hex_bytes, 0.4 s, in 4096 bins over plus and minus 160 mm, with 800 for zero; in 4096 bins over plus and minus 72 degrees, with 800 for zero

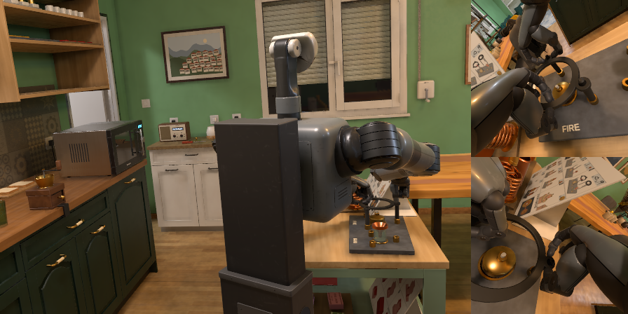R 604 582 1686, 0 100 -2, 48 2 88, 12, tips 17 26 108, 25 64 110, 6 45 64, -14 43 56. L 467 582 1725, 1 100 -2, -100 1 -8, 3, tips 17 -32 108, 25 -57 110, 6 -45 64, -14 -43 56. Base. Camera 1464, -2 20 98, 100 8 0

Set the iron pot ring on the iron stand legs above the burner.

800800800800800800BD37FD7937F681088A7F88007F98487FE7E683B800800800800800800D478008747FF81076C7F68008078467FF821841800800800
